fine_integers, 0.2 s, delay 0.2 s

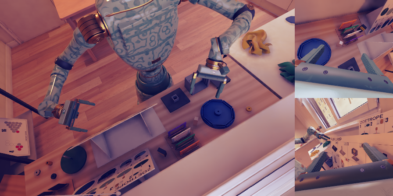R 350 -443 1000, 65 75 -7, 72 -65 -23, 110. L 499 67 953, 36 -50 -79, -59 -78 23, 110. Base. Camera 777 -241 1609, -52 10 -85, 45 88 -17
34960,-44278,99994,-18004,-5769,-15038,11000,49944,6703,95338,25323,-7433,7157,11000,0,0,0

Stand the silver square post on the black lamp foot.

34931,-44264,100010,-17997,-5774,-15043,11000,49200,5141,91034,26367,-9317,6684,11000,6,1,0
